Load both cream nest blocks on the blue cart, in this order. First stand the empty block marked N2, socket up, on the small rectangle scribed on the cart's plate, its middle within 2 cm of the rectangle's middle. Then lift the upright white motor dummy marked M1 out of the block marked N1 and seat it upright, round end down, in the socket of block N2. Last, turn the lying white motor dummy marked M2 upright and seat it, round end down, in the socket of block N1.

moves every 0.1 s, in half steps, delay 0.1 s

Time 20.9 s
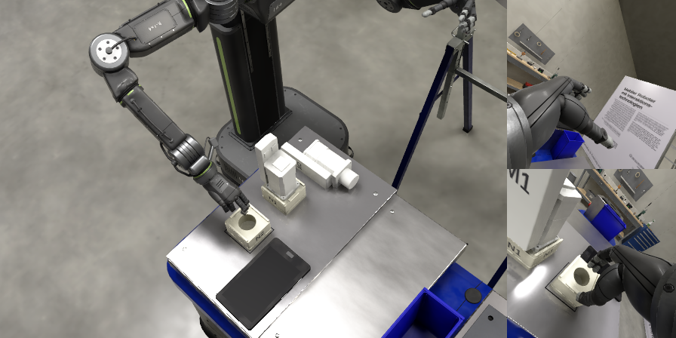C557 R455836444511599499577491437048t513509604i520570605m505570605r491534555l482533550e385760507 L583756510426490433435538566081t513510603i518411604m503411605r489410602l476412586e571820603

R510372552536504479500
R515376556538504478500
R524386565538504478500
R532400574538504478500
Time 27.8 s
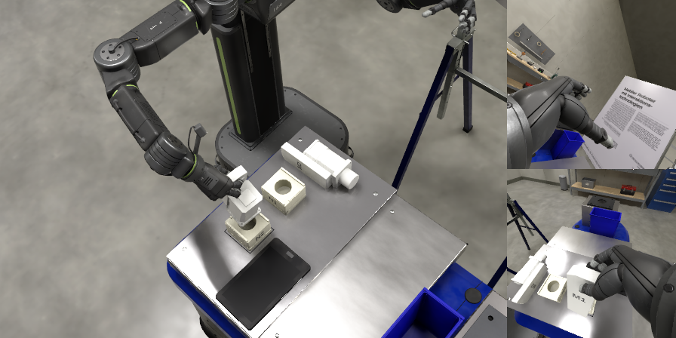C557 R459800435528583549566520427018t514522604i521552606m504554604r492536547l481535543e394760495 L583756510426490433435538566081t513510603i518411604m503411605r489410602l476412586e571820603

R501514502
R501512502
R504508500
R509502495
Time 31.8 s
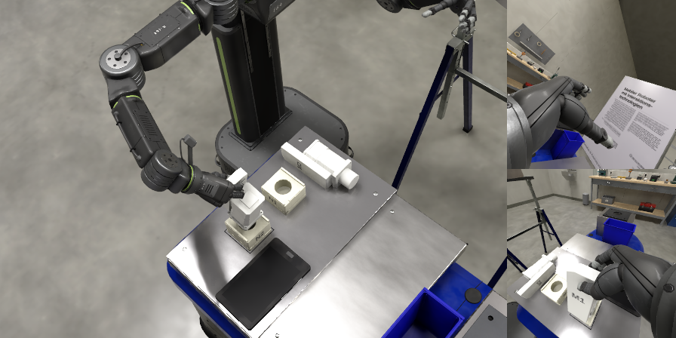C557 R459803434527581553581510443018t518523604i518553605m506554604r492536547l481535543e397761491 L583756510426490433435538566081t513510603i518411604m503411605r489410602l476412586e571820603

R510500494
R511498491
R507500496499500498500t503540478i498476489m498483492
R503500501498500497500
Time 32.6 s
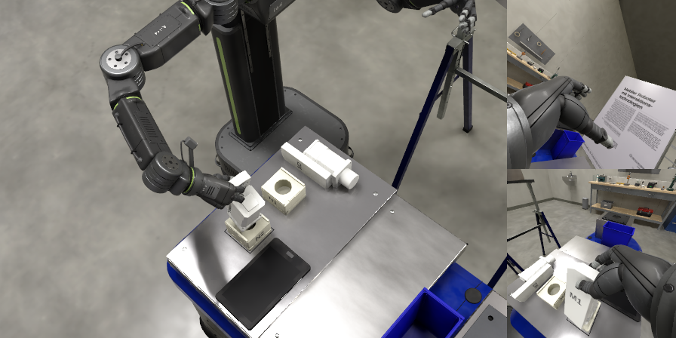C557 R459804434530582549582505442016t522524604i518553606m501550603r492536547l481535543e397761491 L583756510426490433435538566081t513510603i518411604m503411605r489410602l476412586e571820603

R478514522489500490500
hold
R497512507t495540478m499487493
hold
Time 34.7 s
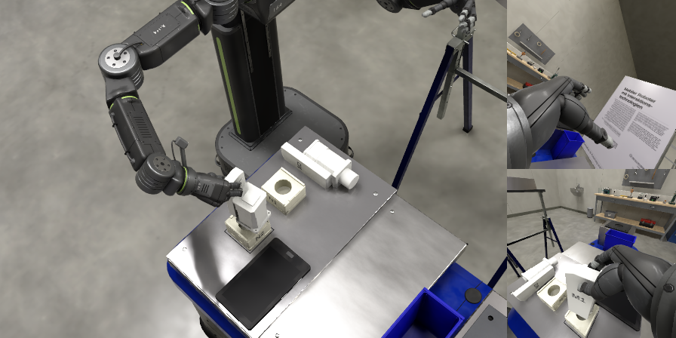C557 R458802434532581549585497448018t517522605i519552605m507553603r492536547l481535543e396761492 L583756510426490433435538566081t513510603i518411604m503411605r489410602l476412586e571820603

R502496503502504503500
R504494502504508507500
R505494501505512509500
R507492500506512510500
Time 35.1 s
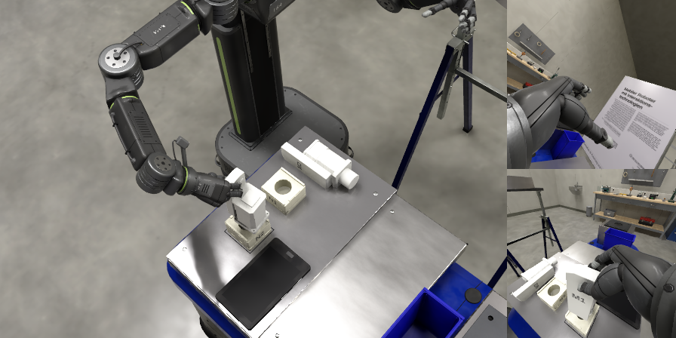C557 R458802434532581549584500446018t517522605i519552605m506553604r492536547l481535543e396761492 L583756510426490433435538566081t513510603i518411604m503411605r489410602l476412586e571820603

R504494500504512511500t503541477
R505494501504512511500
R505492501504514511500
R505492501506514510500
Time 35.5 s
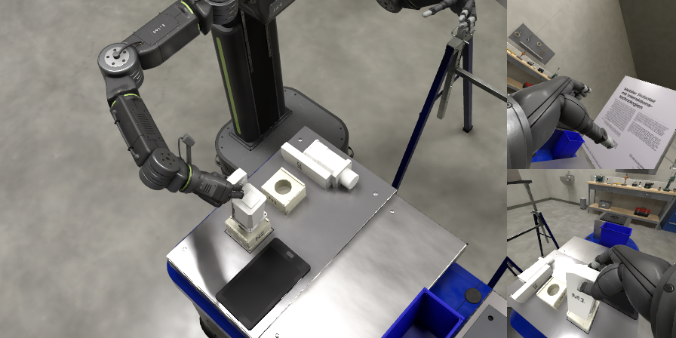C557 R459802433530582549579508440018t518522604i519552605m506553604r492536547l481535543e396760492 L583756510426490433435538566081t513510603i518411604m503411605r489410602l476412586e571820603

R505492501506512510500
R505494501505510509500
R504496502504508507500
R501496502
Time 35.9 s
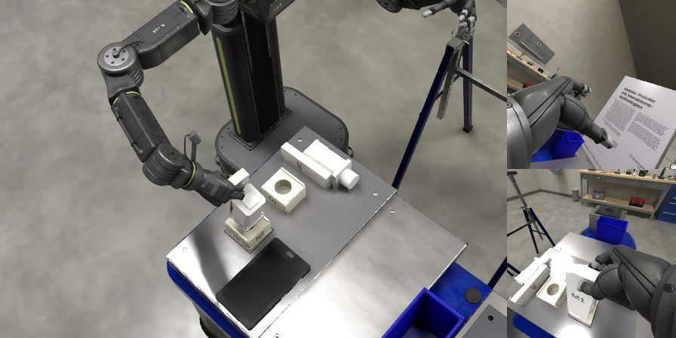C557 R460801433528582550575514435018t518522604i519552605m506553604r492536547l481535543e396760492 L583756510426490433435538566081t513510603i518411604m503411605r489410602l476412586e571820603

hold
hold
hold
R503500501498496501500t504541477
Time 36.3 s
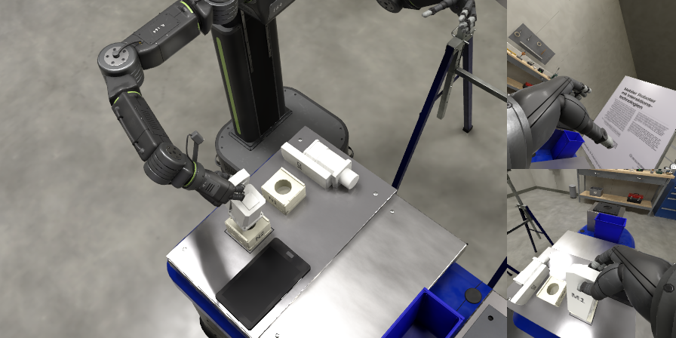C557 R460801433528582550573516434018t518522604i519552605m506553604r492536547l481535543e396760492 L583756510426490433435538566081t513510603i518411604m503411605r489410602l476412586e571820603

R503502498498492501500
R503506498498492501500
R503506498
R505504497
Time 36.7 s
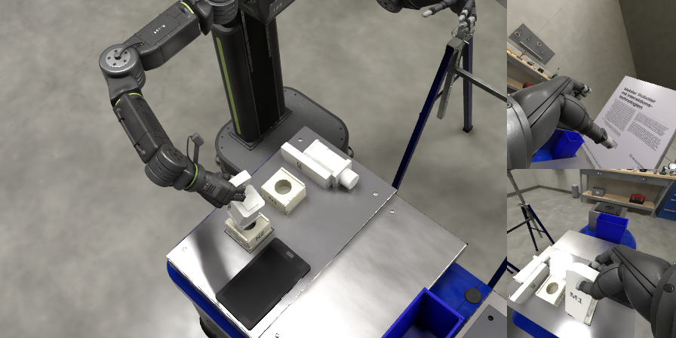C557 R460802432526582551575516436017t521523604i518552605m506552603r492536547l481535543e398761491 L583756510426490433435538566081t513510603i518411604m503411605r489410602l476412586e571820603

R505500497
R507498496
R508498498t499540478i498475488
R506498499
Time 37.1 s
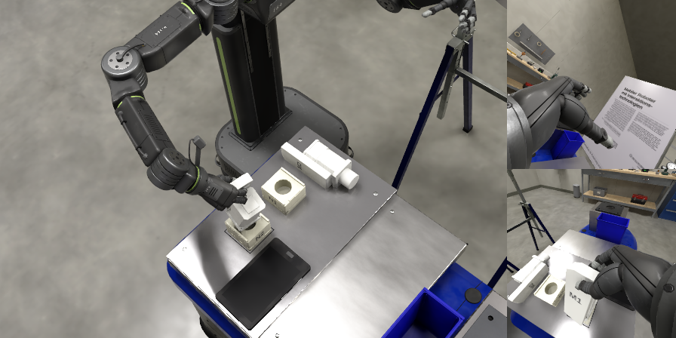C557 R461803431526582551576516436017t522523604i518552605m506552603r492536547l481535543e399761489 L583756510426490433435538566081t513510603i518411604m503411605r489410602l476412586e571820603

hold
hold
hold
R498498508497496495500
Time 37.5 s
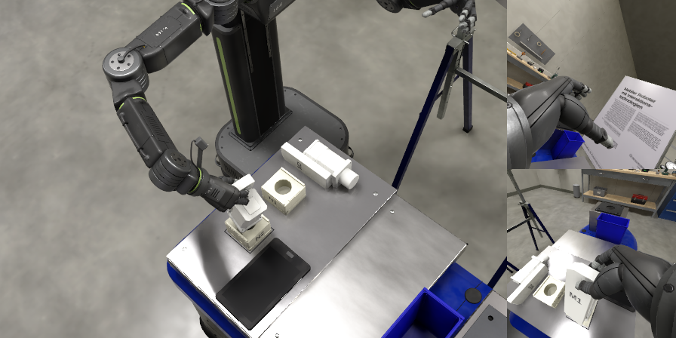C557 R462803430526582551576516436017t522523604i518552606m506552603r492536547l481535543e399761489 L583756510426490433435538566081t513510603i518411604m503411605r489410602l476412586e571820603

R495498512493492492500
R497500511490492492500
R500498507490496492500t498540478
R501500502493498492500
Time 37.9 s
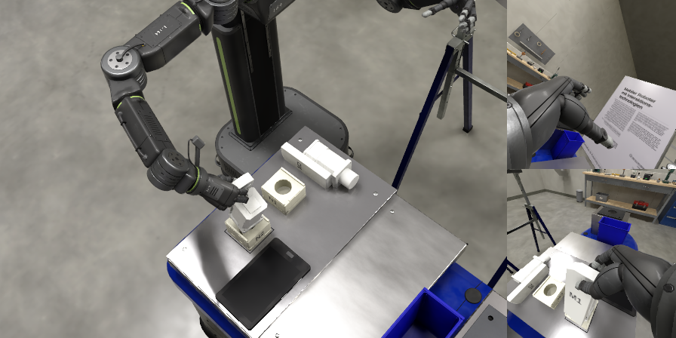C557 R462803431527583549578510439017t522523604i518552606m506552603r492536547l481535543e398761490 L583756510426490433435538566081t513510603i518411604m503411605r489410602l476412586e571820603

R502502499494500494500
R499506503494500494500
R494508510493500492500
R483510519488500488500
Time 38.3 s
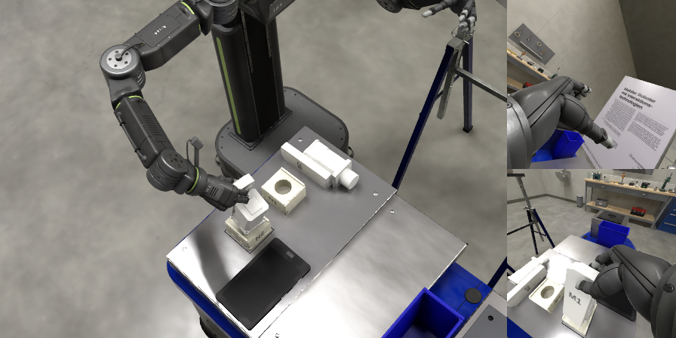C557 R462805431530584545579505439017t522523604i518553606m506552603r492536547l481535543e397761491 L583756510426490433435538566081t513510603i518411604m503411605r489410602l476412586e571820603

R479510527487500487500t497540478e468500533
R480506521489500490500
R488504514494500494500
hold
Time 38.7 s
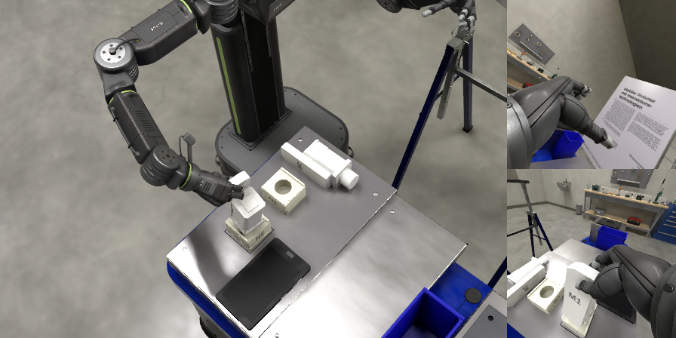C557 R459806434535584540579496439017t522523604i518553606m506552603r492536547l481535543e393760495 L583756511426490433435538566081t513510603i518411604m503411605r489410602l476412586e571820603

Rt496539479
R501502502
hold
R497500507498498497500
R489498513493496492500
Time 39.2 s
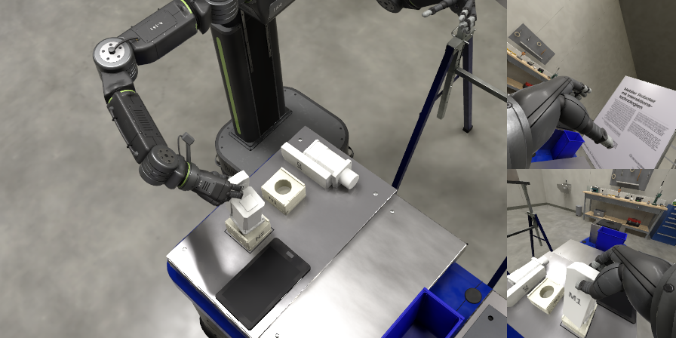C557 R458806435536584540579496439017t522523604i518553606m506552603r492536547l481535543e392761496 L583756510426490433435538566081t513510603i518411604m503411605r489410602l476412586e571820603

R481498518490492487500
R477500523488490484500
R477502523486488485500t495539479i498474487
R477508520487488487500
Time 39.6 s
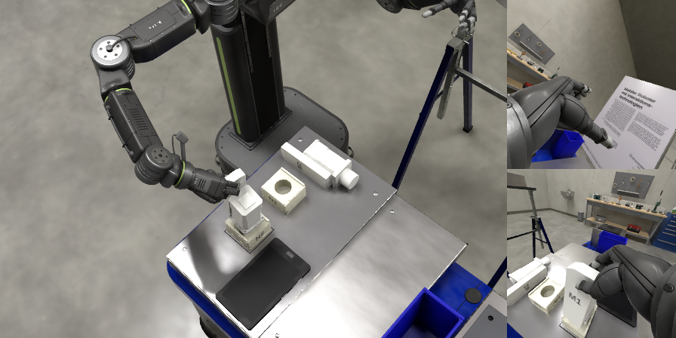C557 R456807437540584537581487443017t522523604i518553606m506552603r492536547l481535543e389761500 L583756510426490433435538566081t513510603i518411604m503411605r489410602l476412586e571820603

R480512517488490488500
R485514514491490489500
R490514511
R495514508
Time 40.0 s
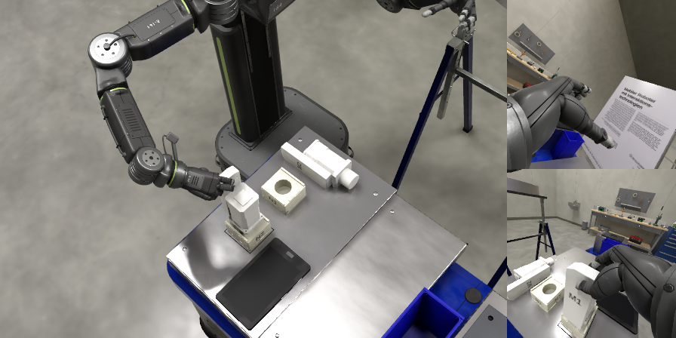C557 R453809439543583535583479448017t522523604i518553606m506552604r492536547l481535543e388761502 L583756510426490433435538566081t513510603i518411604m503411605r489410602l476412586e571820603

R496510505
hold
R499500503497500499500
Rt494540479
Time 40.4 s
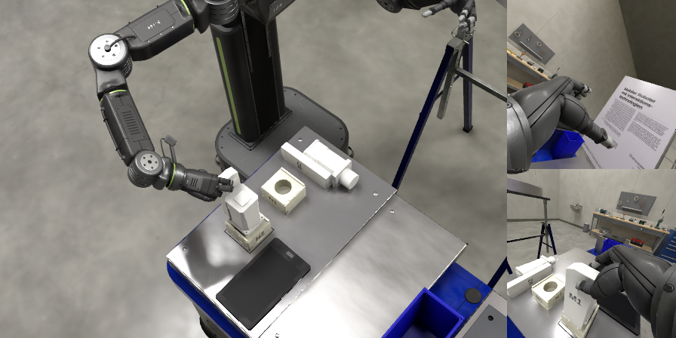C557 R452811440544583535583477450017t521523604i518553606m506552604r492536547l481535543e388762502 L583756510426490433435538566081t513510603i518411604m503411605r489410602l476412586e571820603

hold
hold
R500498504499504498500
R500500504499508498500
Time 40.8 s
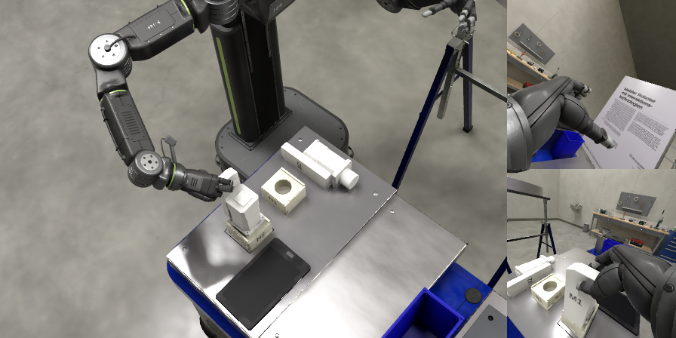C557 R452811440544583534583477450017t520523604i518553606m506552604r492536547l481535543e388762502 L583756510426490433435538566081t513510603i518411604m503411605r489410602l476412586e571820603

R500506504
R499510503
R499512503
R501510502e502510496 Le499498498
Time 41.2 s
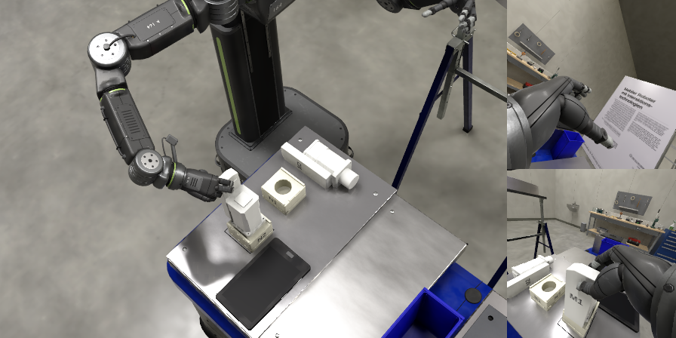C557 R452813440545583533582477447017t519523604i519553606m506553604r492536547l481535543e388762503 L583756510426490433435538566081t513510603i518411604m503411605r489410602l476412586e571820603

Re502510496
hold
hold
hold
